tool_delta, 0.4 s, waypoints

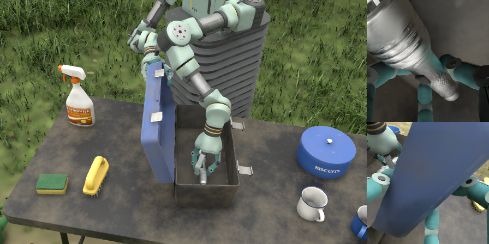R -54 887 1168, 19 21 -96, -95 29 -13, 54, tips 0 -44 147, 23 20 145, -23 20 145. L 115 1060 912, -18 93 -32, 98 20 5, 31, tips 0 23 150, 18 -14 145, -19 -15 146. Camera 1109, 3 67 74, 100 -5 0

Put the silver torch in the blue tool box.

R500499500501499500485t500509499i498492499m502492499 L506505520500500500485t500484494i494509496m503509497
